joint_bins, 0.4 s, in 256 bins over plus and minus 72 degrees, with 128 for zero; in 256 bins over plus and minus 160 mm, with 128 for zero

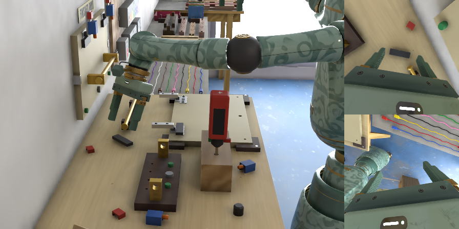R joints 125 65 -86 105 -130 146 -48, 438 -344 281, -1 1 -100, 57 -82 -1, 110. L joints 96 23 -90 51 -145 98 51, 701 292 65, 25 31 -92, 77 -64 -1, 85. Torso joints 268. Base. Camera 390 1494 593, 13 -92 -38, -99 -14 0

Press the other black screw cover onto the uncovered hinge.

128 128 128 128 128 128 128 255 128 127 128 127 128 127 128 197 128 128 128 128
